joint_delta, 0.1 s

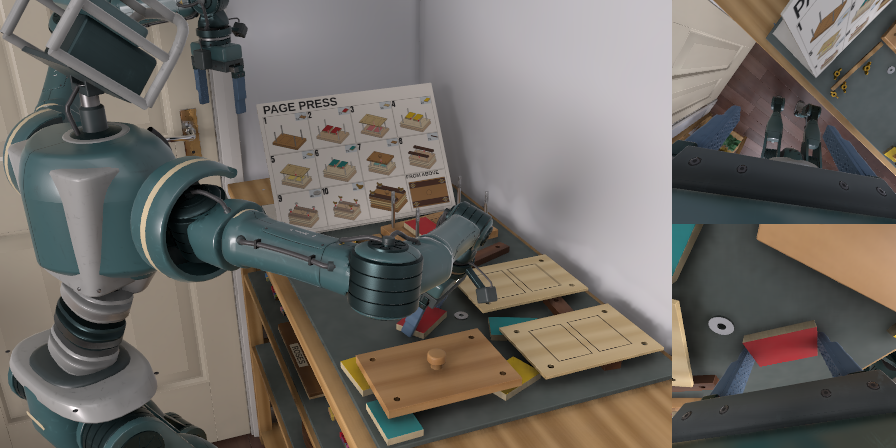R joints 106 86 -117 104 -69 76 -84, 366 -387 24, -5 37 -93, -99 -13 0, 81. L joints 138 37 -105 99 -51 98 -120, 389 150 310, 0 0 -100, 0 -100 0, 110. Torso joints 368. Base. Camera -485 -1026 708, 64 63 -43, 69 -72 -4

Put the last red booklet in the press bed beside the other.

R504502505502501508503496 B500500500
